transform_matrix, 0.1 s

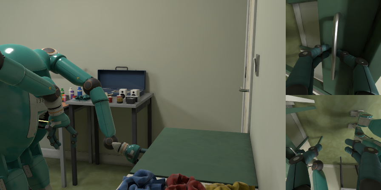R 327 -150 866, 9 23 -97, -100 1 -9, 60, tips 0 -39 145, 12 38 146, -12 38 146. L 661 63 728, 93 -1 -37, 37 0 93, 12, tips 0 11 141, 12 -18 147, -12 -18 147. Base. Camera 991 -1284 1299, -27 95 -17, 96 27 -1
right matrix: 0.010 -0.996 0.086 0.327 -0.972 0.010 0.234 -0.150 -0.234 -0.086 -0.968 0.866; gripper: 0.060; thumb: 0.000 -0.039 0.145; index: 0.012 0.038 0.146; middle: -0.012 0.038 0.146
left matrix: 0.007 0.374 0.927 0.661 1.000 0.000 -0.007 0.063 -0.002 0.927 -0.374 0.728; gripper: 0.012; thumb: 0.000 0.011 0.141; index: 0.012 -0.018 0.147; middle: -0.012 -0.018 0.147
base: 0.000 0.000 0.000

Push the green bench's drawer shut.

right matrix: 0.010 -0.996 0.086 0.326 -0.972 0.010 0.234 -0.150 -0.234 -0.086 -0.968 0.866; index: 0.012 0.038 0.147; middle: -0.012 0.039 0.147
left matrix: 0.006 0.366 0.931 0.662 1.000 -0.001 -0.006 0.062 -0.002 0.931 -0.366 0.733; gripper: 0.035; thumb: 0.000 0.030 0.146; index: 0.012 -0.024 0.147; middle: -0.012 -0.023 0.147
